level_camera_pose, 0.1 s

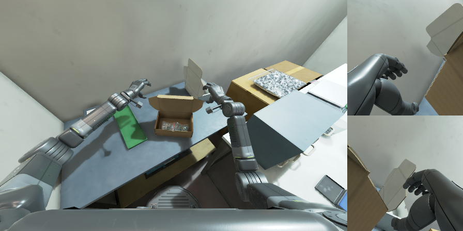R 199 461 549, -17 76 63, -20 -65 73, 65, tips 15 7 124, 21 87 125, 4 87 125, -13 87 121, -27 89 109. L -168 463 592, 28 74 61, -31 67 -68, 66, tips 15 -6 124, 21 -87 126, 4 -87 125, -13 -87 121, -28 -90 109. Base. Head 0 50. Camera 664, 0 77 64, 100 0 0
R550615387483576563480435573065t500500500i500500500m500500500r500500500l500500500 L458616398528574561469567432066t500500500i500500500m500500500r500500500l500500500 B500500500 E500500

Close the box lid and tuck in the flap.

R550615390483574565480433571065i500499500r500499500 Lm500499500
